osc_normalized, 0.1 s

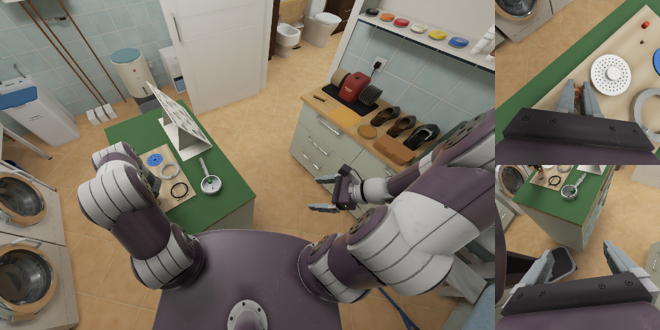R 291 -213 292, 27 63 -73, 94 -34 5, 94. L 349 525 39, 13 56 -82, 97 -25 -1, 17. Base. Camera 13 6 868, 55 3 -83, 6 -100 0

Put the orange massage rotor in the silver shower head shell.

[0.000, 0.000, 0.000, 0.000, 0.000, 0.000, -1.00, 0.014, -0.035, 0.107, 0.000, 0.000, -0.030, 1.00, 0.000, 0.000, 0.000]
